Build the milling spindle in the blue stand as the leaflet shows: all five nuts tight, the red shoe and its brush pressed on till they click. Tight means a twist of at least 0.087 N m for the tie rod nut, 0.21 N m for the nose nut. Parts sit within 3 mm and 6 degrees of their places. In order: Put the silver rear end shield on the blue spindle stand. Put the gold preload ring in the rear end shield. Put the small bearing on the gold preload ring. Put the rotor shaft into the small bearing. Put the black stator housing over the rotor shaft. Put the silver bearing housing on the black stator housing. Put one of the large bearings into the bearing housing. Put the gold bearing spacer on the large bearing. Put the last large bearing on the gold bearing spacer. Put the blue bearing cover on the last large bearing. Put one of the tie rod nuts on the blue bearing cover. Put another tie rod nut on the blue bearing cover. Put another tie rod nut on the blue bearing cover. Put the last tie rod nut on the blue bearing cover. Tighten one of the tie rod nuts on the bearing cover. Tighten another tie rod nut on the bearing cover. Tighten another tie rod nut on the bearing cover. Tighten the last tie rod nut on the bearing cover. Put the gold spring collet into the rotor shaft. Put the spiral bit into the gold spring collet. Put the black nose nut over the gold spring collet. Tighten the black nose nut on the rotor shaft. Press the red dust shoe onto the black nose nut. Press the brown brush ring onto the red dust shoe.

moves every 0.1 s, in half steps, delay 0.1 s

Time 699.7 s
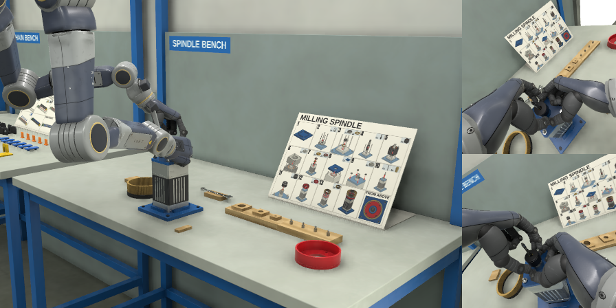C513 R458590639462550578590500544020t516522624i515571625m507544574r490540566l479539560e427555515 L457583640509598485416499446039t515480624i523426626m506426625r490460566l479460559e353546636

L497500497502424499500
L497500499502424499500
L497500499501424502500
L499498498501430502500t500497500i500505500m500504500e565486497
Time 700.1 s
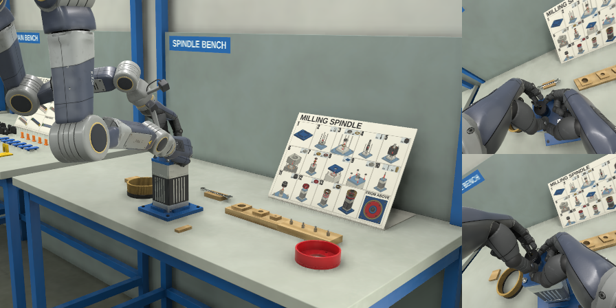C513 R458590639462550578590500544020t516522624i515571625m507544574r490540566l479539560e427554515 L457583640515598491452500412039t515480624i523426626m506426625r490460566l479460559e359547632

L499496496502456499500t500496500
L497496499502484499500i500506500m500505500
Lt500497500i500506500m500505500
Lt500497500i500506500m501505500
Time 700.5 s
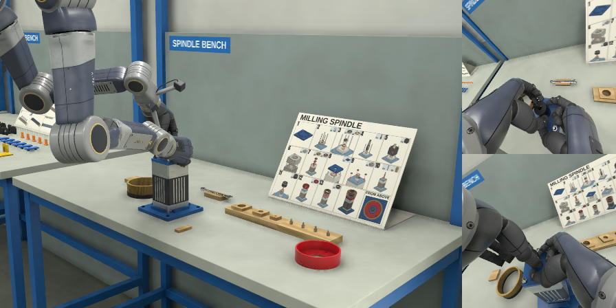C513 R458590639462550578590500544020t516522624i515571625m507544574r490540566l479539560e427555515 L457583640517598497484500401031t515477624i523431626m506430625r490460566l479460559e368545631

L497500499i500506500m501505500
Lt500501500i500502499m500501499
L499500496t501487497i499508497m499506497r500500498l500500499
Lt503472491i498514495m499512495r500500497l500500497
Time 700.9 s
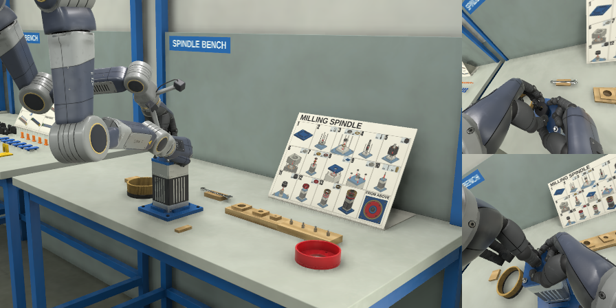C513 R458590639462550578590500544020t516522624i515571625m507544574r490540566l479539560e427555515 L457583640517598497484500401027t515476624i524435626m506433625r490460566l479460559e368545631

Lt504463485i497519493m499517493
Lt504465486r500500497
Lt504465486i497520493m500518493r500500497l501499498
Ll501499498
Rt500503500i500497500 Lr500500497l501499498
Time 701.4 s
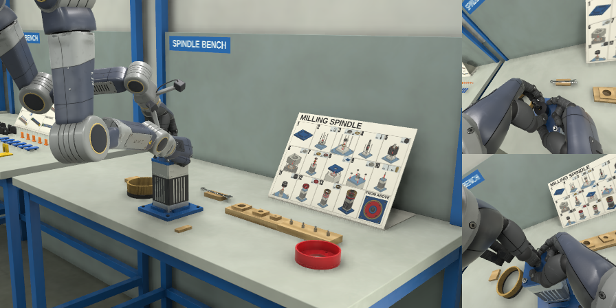C513 R458590639462550578590500544020t516522624i515571625m507544574r490540566l479539560e427555515 L457583640517598497484500401022t515473624i525436625m506435625r490460562l479460556e368545631

Rt500504500i500496500 Lt504465485l500500498
Lr500500497l500500498
Rt499503500i499496500
Rt499503500i499496500 Lr500499498l500500498
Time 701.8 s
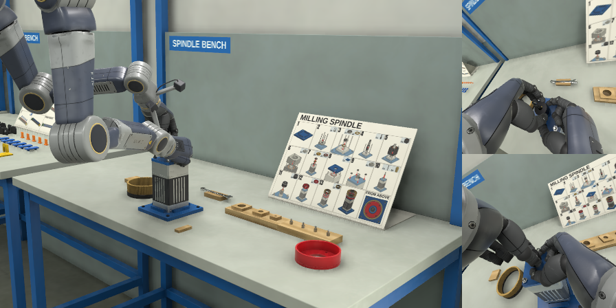C513 R458590639462550578590500544015t516526624i515568625m507544574r490540566l479539560e427555515 L457583640517598497484500401022t515473624i525437625m507435625r490460559l479459553e368545631

Ri500496500
Rt500503500i501495500
Rt500499500i500499500 Lr499499499l500499499
Rt501512497i502487496m500500498r500501499l500500499
Rt502524492i504476491m500500497r500500497l500500497
Rt504532487i506469485m500500497l501500497 Lt505465485r500499499
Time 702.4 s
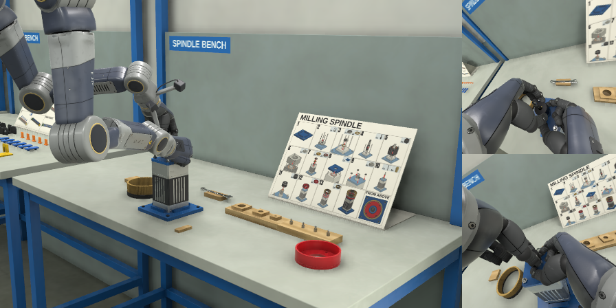C513 R458590639462550578590500544010t515529624i515563625m507544573r490540565l479539559e427555515 L457583640517599497484500401022t515473624i525437625m507435625r490458557l478459551e368545631

Rm500500497r500500497
Rt503528489i505473488m500500497r500500497l501501497
Rt503531487i505470486m500500497
Rt504534484i507468483m500500497r500500497
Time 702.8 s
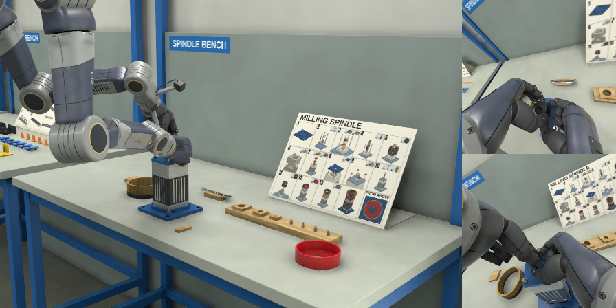C513 R458590639462550578590500544007t515531624i516561625m507544569r490540561l479540555e427555515 L457583640517598497484500401022t516473624i525437626m507435625r490457556l478458551e368545631

Rm500500497r500500497l500500498 L497498499500504500500
Ri506467483m500500497l500500498 L499498498500522500500
Rm500500497r500501497l500500498 L500498500500542500500
L498498501500552500500
